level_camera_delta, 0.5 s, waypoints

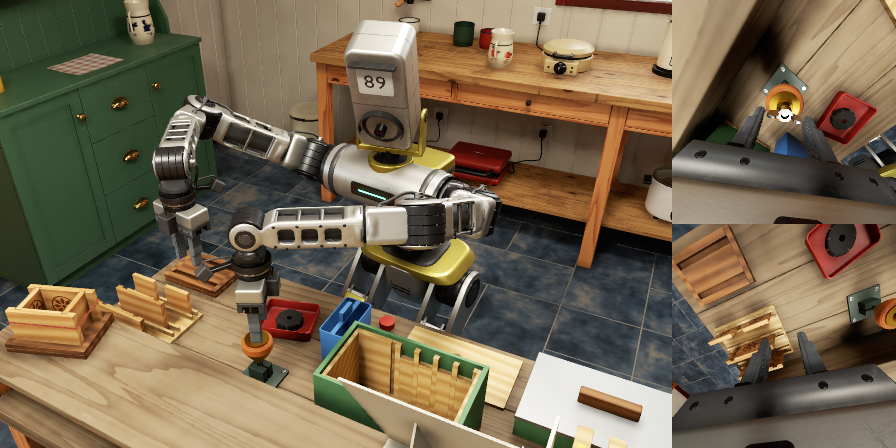R -315 697 1023, 0 100 0, 79 0 -62, 38. L -159 747 866, 0 100 0, 3 0 100, 54. Base. Camera 1687, -1 52 85, 100 2 0

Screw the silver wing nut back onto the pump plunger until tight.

R500500500 L516491499500500500460
